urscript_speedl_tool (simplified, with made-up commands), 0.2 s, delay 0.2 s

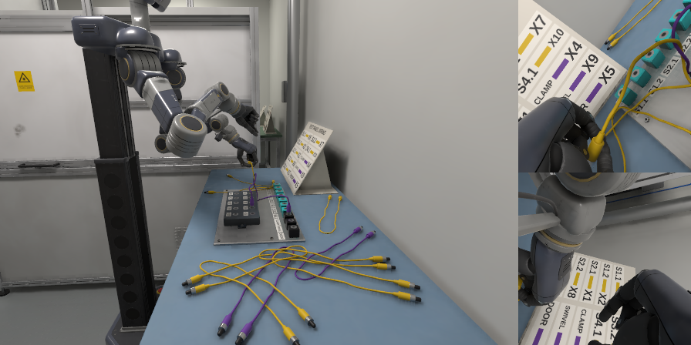R -18 145 1164, 64 77 7, 8 -15 99, 12, tips 15 28 125, 15 66 125, 6 44 74, -10 40 66, -21 39 59. L -47 311 1228, 10 99 12, -97 7 23, 0, tips 18 -40 106, 20 -50 107, 7 -45 62, -10 -43 56, -22 -41 51. Base. Camera 405, 0 26 96, 100 1 0

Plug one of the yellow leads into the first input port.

right: speedl(in_tool([0.000, 0.000, 0.000, 0.00, 0.00, 0.00]), a=5)
right: rq_move(223)
right: set_thumb([0.000, 0.000, 0.000])
right: set_index([0.000, 0.000, 0.000])
right: set_middle([0.000, 0.000, 0.000])
right: set_ring([0.000, 0.000, 0.000])
right: set_little([0.000, 0.000, 0.000])
left: speedl(in_tool([0.007, 0.023, 0.074, -0.06, -0.06, -0.03]), a=5)
left: rq_move(255)
left: set_thumb([-0.005, 0.033, 0.025])
left: set_index([-0.006, -0.030, 0.026])
left: set_middle([0.000, 0.000, 0.000])
left: set_ring([0.000, 0.000, 0.000])
left: set_little([0.000, 0.000, 0.000])
set_base([0.000, 0.000, 0.00])
